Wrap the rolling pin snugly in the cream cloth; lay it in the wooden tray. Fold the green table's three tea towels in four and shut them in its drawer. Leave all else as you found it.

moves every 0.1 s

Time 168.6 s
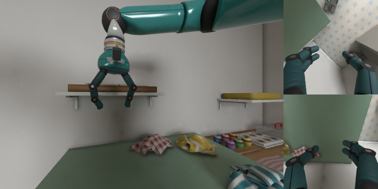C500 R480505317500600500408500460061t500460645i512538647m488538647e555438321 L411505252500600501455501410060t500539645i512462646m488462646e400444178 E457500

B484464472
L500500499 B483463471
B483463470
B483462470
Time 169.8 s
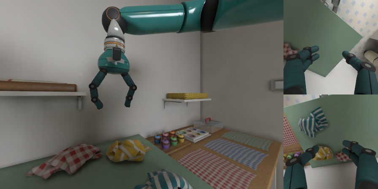C500 R480505317500600500408500460061t500460645i512538647m488538647e555438321 L411505252500600501455501410060t500539645i512462646m488462646e399444178 E457500

B484465472
B485467474
B486469476
B487470477
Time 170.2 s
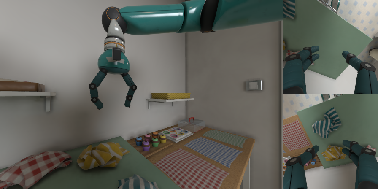C500 R480505317499600500408500460061t500460645i512538647m488538647e554438321 L411505252500600501455501410060t500539645i512462646m488462646e399444178 E457500

B487472477
B488474479
B489476481
B490478483
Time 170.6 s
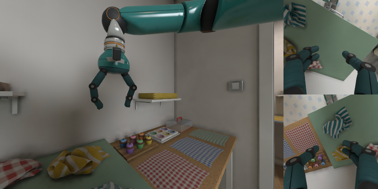C500 R480505317499600501408500460061t500460645i512538647m488538647e554438321 L411505252500600501455501410060t500539645i512462646m488462646e399444178 E457500

B492480485
B493483487
B494486489
B495489491
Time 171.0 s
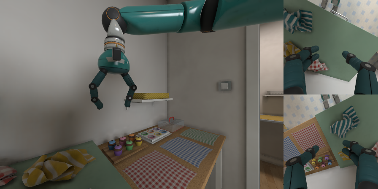C500 R480505317499600500408500460061t500460645i512538647m488538647e554438321 L411505252500600501455500410060t500539645i512462646m488462646e399444178 E457500

B496491493
B497494495
B499497497
hold
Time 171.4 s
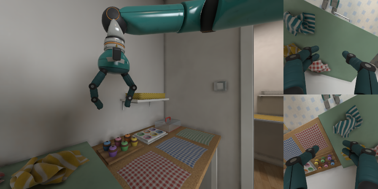C500 R480505317499600501408500460061t500460645i512538647m488538647e554438321 L411505252500600501455501410060t500539645i512462646m488462646e399444178 E457500

hold
hold
hold
hold
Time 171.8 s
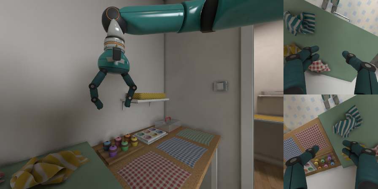C500 R480505317500600501408500460061t500460645i512538647m488538647e554438321 L411505252500600501455501410060t500539645i512462646m488462646e399444178 E457500

E506507
E527529
E558561
E590593
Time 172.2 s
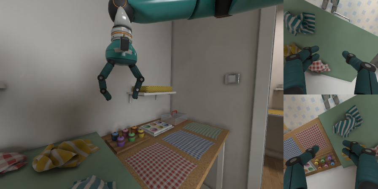C506 R489502318500600501405500470061t500460645i512538647m488538647e564435315 L414503260500600501447501415060t500539645i512462646m488462646e395441188 E463506

E612615
E618622
E608612
E582585
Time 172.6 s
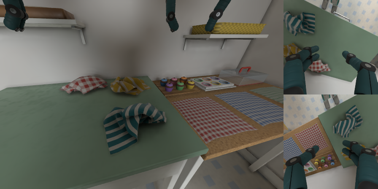C535 R534490315500600501402500517061t500460645i512538647m488538647e598423277 L440490298500600501414501450060t500539645i512462646m488462646e390429243 E491535

E547550
hold
hold
hold
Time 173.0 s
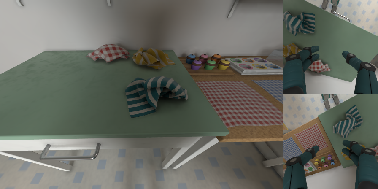C545 R547486310500600501406500533061t500460645i512538647m488538647e605419263 L452486309500600501407501464060t500539645i512462646m488462646e394425262 E500545

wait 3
Ri500501500m500501500
Rt500493502i500507502m500507502
Rt500481503i500519502m500519502
Rt500472501i500529501m500525501
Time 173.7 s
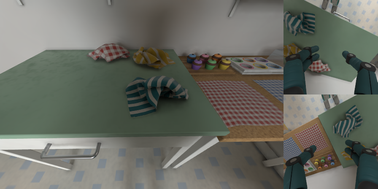C545 R547486310500600501406500533086t500448648i512551649m488550649e605419263 L452486309500600501407501464060t500539645i512462646m488462646e394425262 E500545

Rt500472498i500528498m500524499
Rt500483497m500516498
Rt500492498m500511498
Rt500497499
